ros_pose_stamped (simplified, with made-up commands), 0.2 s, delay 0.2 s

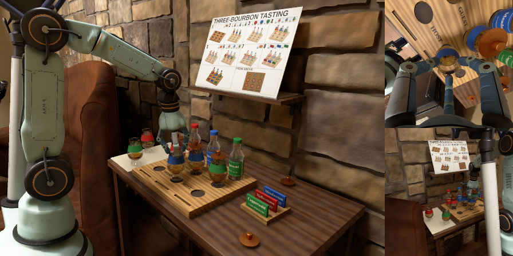R 347 -59 140, 10 0 -100, 50 -86 5, 42, tips 0 -29 147, 25 14 147, -25 15 146. Base. Camera -148 -772 486, 60 75 -29, 78 -63 -1
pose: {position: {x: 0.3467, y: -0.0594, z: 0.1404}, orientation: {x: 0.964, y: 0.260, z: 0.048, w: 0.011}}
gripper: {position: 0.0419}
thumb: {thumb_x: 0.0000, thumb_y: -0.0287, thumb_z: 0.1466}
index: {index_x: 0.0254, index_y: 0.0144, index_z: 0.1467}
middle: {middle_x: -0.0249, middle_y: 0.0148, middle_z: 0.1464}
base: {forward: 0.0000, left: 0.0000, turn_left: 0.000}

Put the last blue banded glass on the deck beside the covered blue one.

pose: {position: {x: 0.3475, y: -0.0590, z: 0.1356}, orientation: {x: 0.964, y: 0.260, z: 0.053, w: 0.018}}
gripper: {position: 0.0270}
thumb: {thumb_x: 0.0000, thumb_y: -0.0182, thumb_z: 0.1432}
index: {index_x: 0.0121, index_y: 0.0059, index_z: 0.1415}
middle: {middle_x: -0.0122, middle_y: 0.0084, middle_z: 0.1415}
